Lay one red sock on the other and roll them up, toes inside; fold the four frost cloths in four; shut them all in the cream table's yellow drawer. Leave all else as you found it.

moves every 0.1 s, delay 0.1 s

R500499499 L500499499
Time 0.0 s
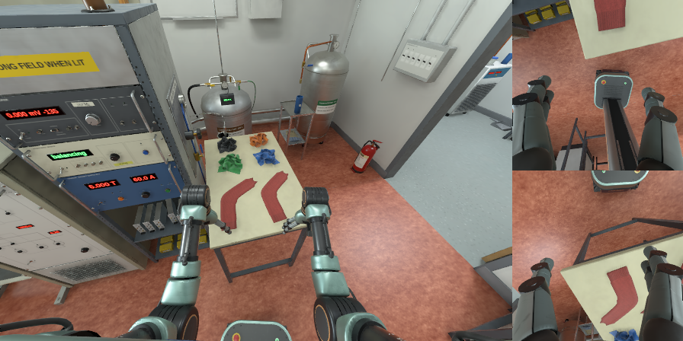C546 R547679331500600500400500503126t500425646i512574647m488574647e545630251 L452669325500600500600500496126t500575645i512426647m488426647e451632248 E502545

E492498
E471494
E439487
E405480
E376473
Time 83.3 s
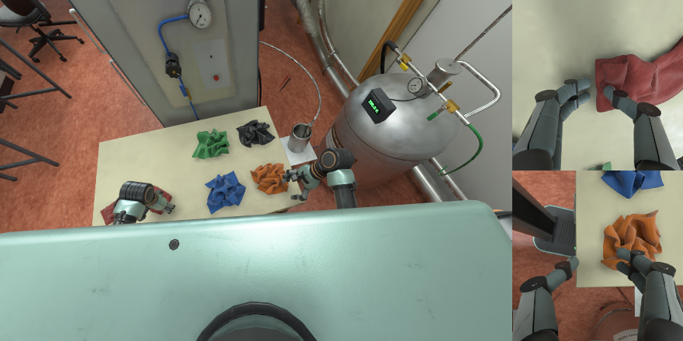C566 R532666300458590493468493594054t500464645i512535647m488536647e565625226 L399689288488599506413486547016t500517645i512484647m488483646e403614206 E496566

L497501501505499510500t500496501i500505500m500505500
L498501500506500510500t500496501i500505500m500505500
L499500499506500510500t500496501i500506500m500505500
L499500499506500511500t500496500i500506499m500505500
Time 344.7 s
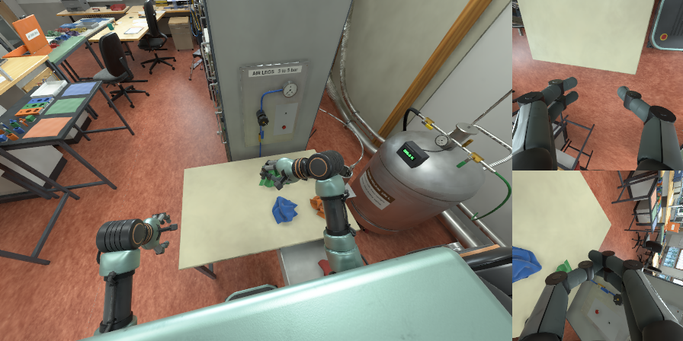C552 R506627338438569538443427538000t500500640i512495642m488497643e559631252 L417658297493594534519534408058t500538646i512463646m488463647e430630202 E488552

R505506500498503499500t500485504i500519506m500518506
R510513502495506498500t500472505i500525506m500530507
R516520504491509496500t500469505i500539507m500536506
R520525505490512495500t500467504m500526503
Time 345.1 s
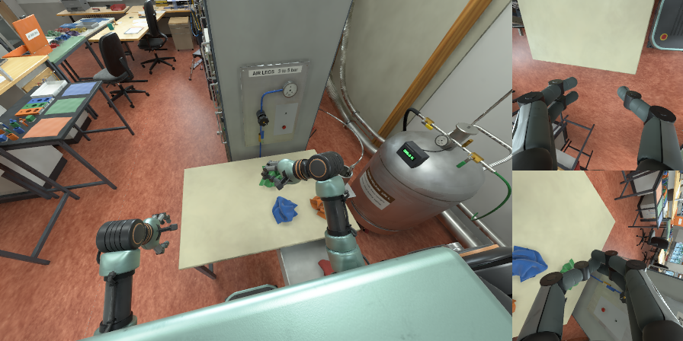C552 R509630339442572538444430545007t500486642i512508646m488513648e560631252 L417658297493594534519535408058t500538646i512463646m488463647e430630203 E488552

R522530506489513494500t500484500i500520500m500515499
R521531505489513494500t500493500i500508499m500507499
R520532505488513495500t500499501i500502499m500503499
R519534505488513495500t500502501m500500499
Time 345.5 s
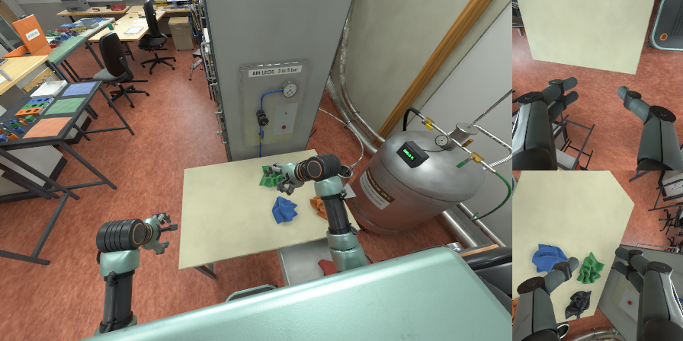C552 R517643342454582535449444565052t500464644i512534648m488533648e563631252 L417658297493594534519534408058t500538646i512463646m488463647e430630202 E488552

R518535505489513494500i500499499
R518536505489513494500
R517536506489513494500i500499500m500499500
R517537506489513495500t500501501i500499500
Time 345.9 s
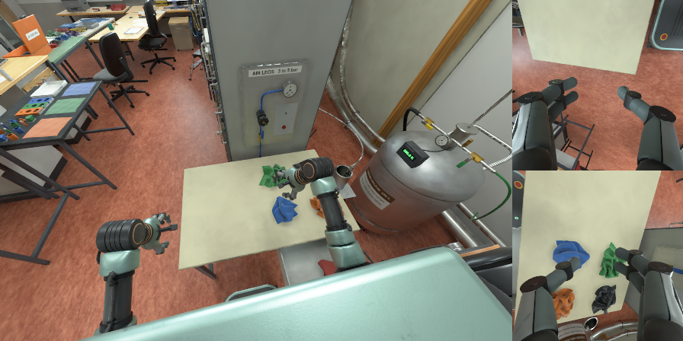C552 R525658344467590528459459581050t500466645i512533647m488532647e563631254 L417658297493594534519535408058t500538646i512463646m488463647e430630202 E488552

R517538505489513495500
R517538505489512494500
R516540505488513494500t500501500
R515541506489513494500t500501500i500499500
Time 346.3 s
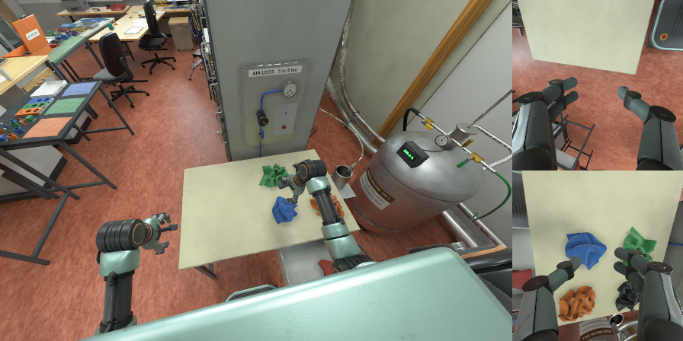C552 R532675346478596518472476593048t500467646i512532647m488532647e562630258 L417658297493594534519535408058t500538646i512463646m488463647e430630202 E488552

R515542506490512493500
R516543506491512491500t500501500
R515545506492512490500
R512547505493511490500
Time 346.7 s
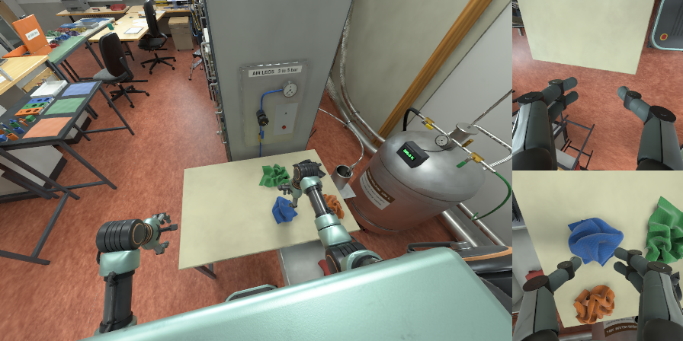C553 R539692349491599506487493599047t500467646i512532647m488532647e559629266 L417658297493594534519534408058t500538646i512463646m488463647e430630202 E488552

R507548502495508493500
R503546500498504496500
R502539498499502498500
R501527498
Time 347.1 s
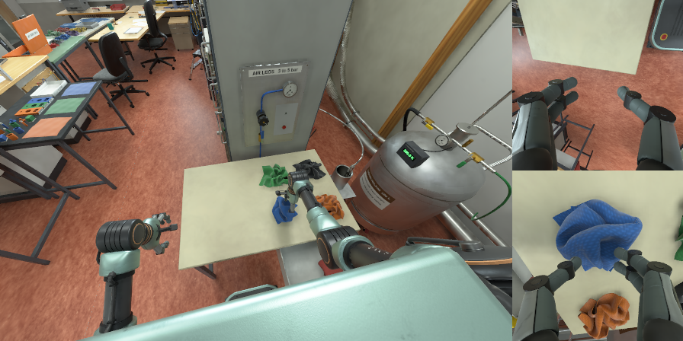C553 R542712350500600500497500600047t500468646i512532647m488532647e554625275 L417658297493594534519534408058t500538646i512463646m488463647e430630202 E488552

R500513498
hold
R500499499
hold
Rt500504500i500495500m500495500
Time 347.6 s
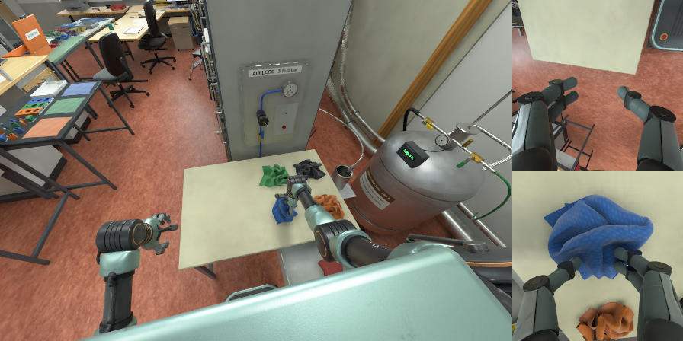C553 R542717350500600500497500600047t500468646i512532647m488532647e553623279 L417658297493594534519535408058t500538646i512463646m488463647e430630202 E488552

Rt500505500i500494500m500494500
Rt500505500i500494500m500494500
Rt500505500i500494500m500494500
Rt500505500i500494500m500494500
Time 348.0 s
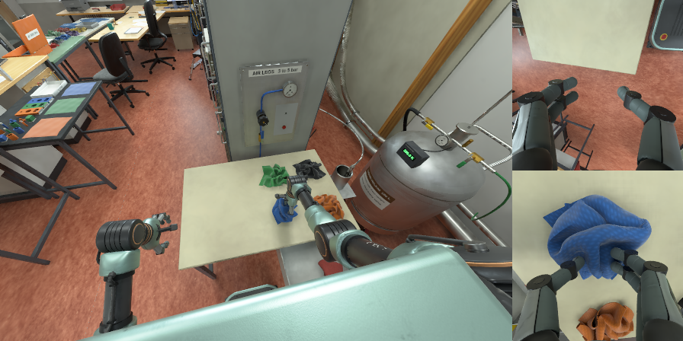C553 R542717350500600500497500600036t500473646i512526647m488526647e553623279 L417658297493594534519534408058t500538646i512463646m488463647e430630202 E488552

Rt500505500i500494500m500494500
Rt500505500i500494500m500494500
Rt500505500i500494500m500494500
Rt500505500i500494499m500494499
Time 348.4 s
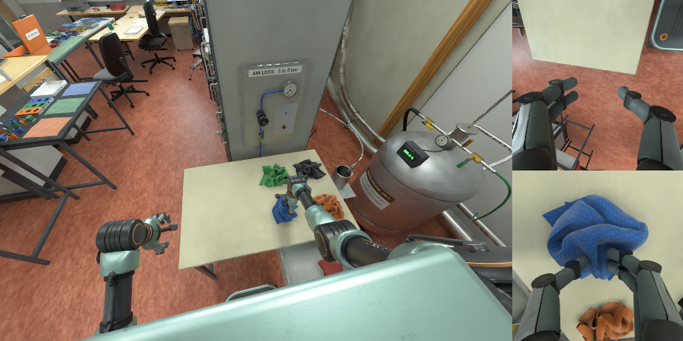C553 R542717350500600500497500600023t500479646i512519647m488519647e553623279 L417658297493594534519534408058t500538646i512463646m488463647e430630202 E488552

Rt500505500i500494499m500493499
Rt500505500i500494500m500494500
Rt500505500i500495500m500495500
Rt500505500i500495500m500495500
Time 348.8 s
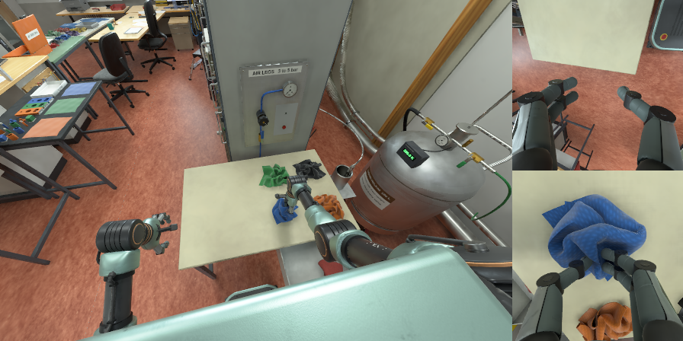C553 R542717350500600500497500600011t500484646i512512647m488513647e553623279 L417658297493594534519534408058t500538646i512463646m488463647e430630202 E488552

Rt500506500i500494500m500494500
Rt500506500i500494500m500494500
Rt500506500i500494500m500494500
Rt500507499i500493499m500493499
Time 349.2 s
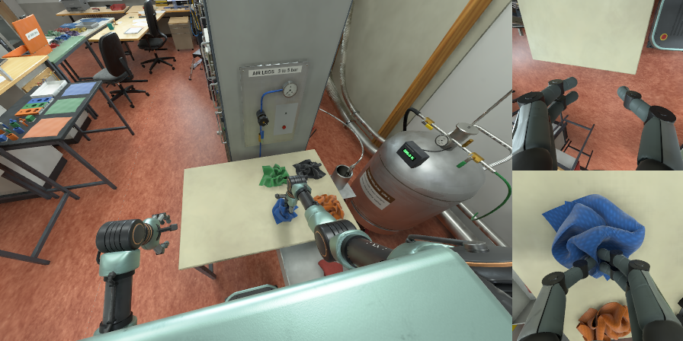C553 R542717350500600500497500600001t500489646i512507647m488508648e553623279 L417658297493594534519534408058t500538646i512463646m488463647e430630202 E488552

Rt500503499i500493499m500492499
Rt500513494i500490495m500489495
Rt500523488i500483491m500482491
Rt500530483i500478487m500478487
Ri500477488m500478488
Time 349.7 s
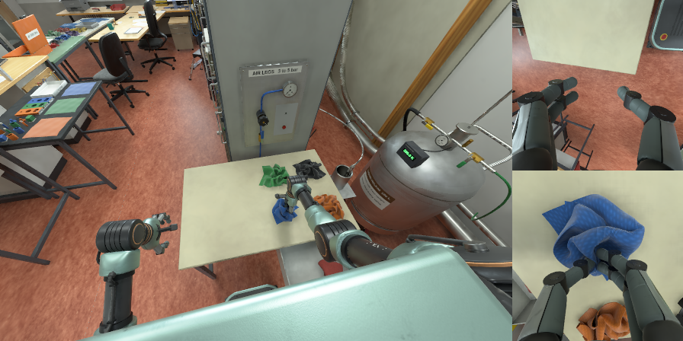C553 R542717350500600500497500600000t500489647i512506648m488506648e553623279 L417658297493594534519534408058t500538646i512463646m488463647e430630202 E488552

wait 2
R500489499501499501500 L501502501500501496500t500497499i500502500m500502500
R500477499502499503500 L502504503500503491500t500494499i500504500m500504500
R499465498503499505500 L502506505500504486500t500498500i500501500m500502500
R497458497503498505500 L502508505500505483500t500501500m500499500
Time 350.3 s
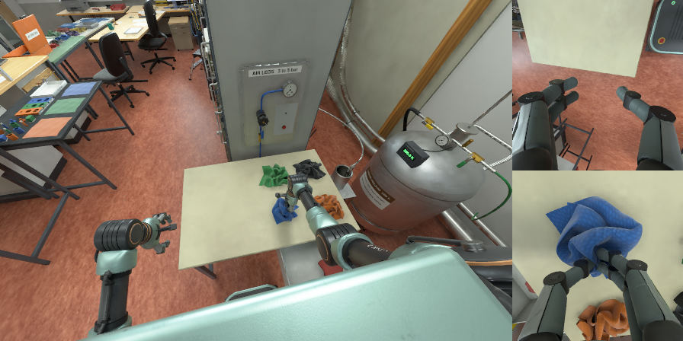C553 R541713350498600501496499600000t500489647i512506648m488505648e554625276 L418659297499594534519533408054t500535645i512464646m488465647e425629202 E488552

R496455496503498505500 L503509506500505482500m500499500
R495455496503498506500 L505509508500506481500
R494456496503498507500 L506509509499506481500
R494458497503498506500 L506509508499505482500
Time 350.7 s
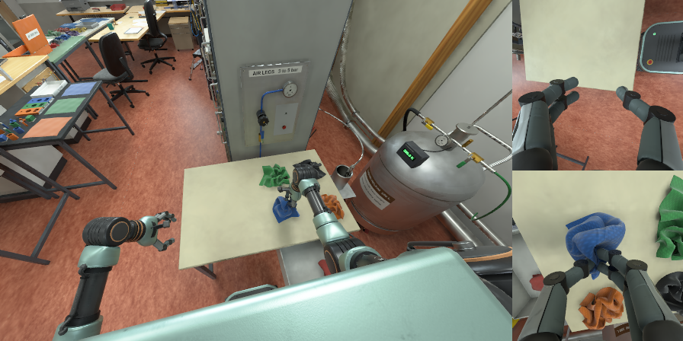C552 R540696349491599506494493600000t500489647i512506648m488505648e559628268 L420663301524591532520528406054t500536645i512465646m488465647e409625203 E488552

R492458496503498506500 L507509508500505481500
R491458495503498507500 L507509508500505481500
R491459494503496508500 L508508509500504483500
R490459494504495510500 L509508509499502485500
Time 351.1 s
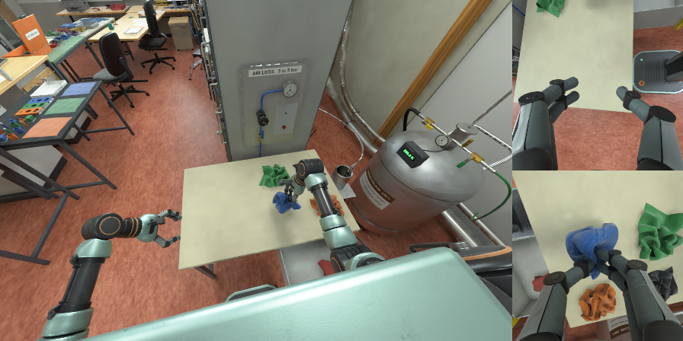C553 R536679348482598510492488599000t500489647i512506648m488505648e563629264 L422667304549582529520522404055t500536645i512464646m488465647e403623208 E488552

R487461494505495512500 L510509509499502486500
R485461493505495512500 L510509509498502485500
R482461491505494512500 L511509510499501485500
R478461490505494512500 L512509510499501486500
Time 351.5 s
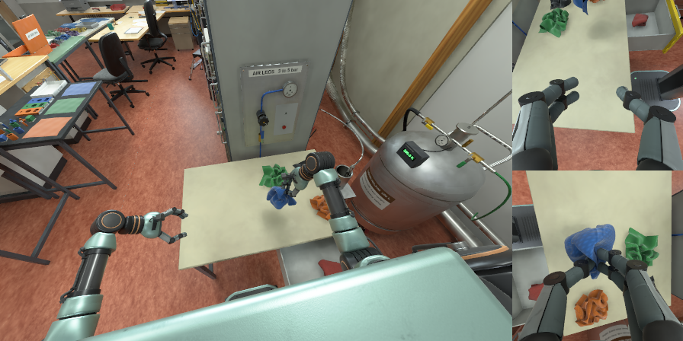C553 R530662345466593515488480597000t500490647i512506648m488506648e569629262 L426670308567570526521515403055t500536645i512464646m488465647e405625216 E488552

R475461489505494512500 L512510510499501486500
R474462488505494512500 L513510511498502485500
R472464488505494512500 L513510511498502486500
R470464488505494512500 L514509512498502486500
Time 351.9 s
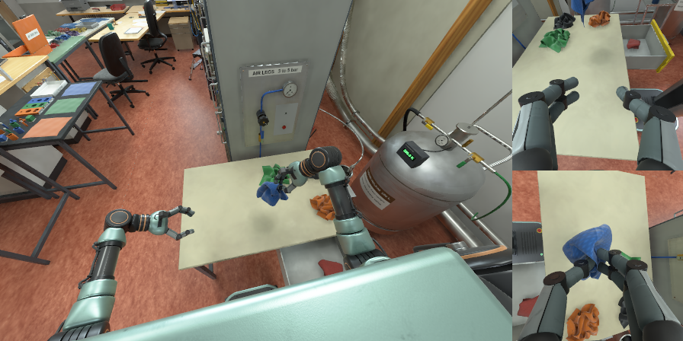C552 R520646341450585518483471594000t500490647i512506648m488506648e570629261 L432674313581554523522509403055t500536645i512464646m488465647e409626225 E488552

R468464487505494512500 L515509511499501486500
R467464486505494512500 L516509511499501486500
R473471488504495510500 L513508508499501489500
R481480491503497507500 L509505506499501492500
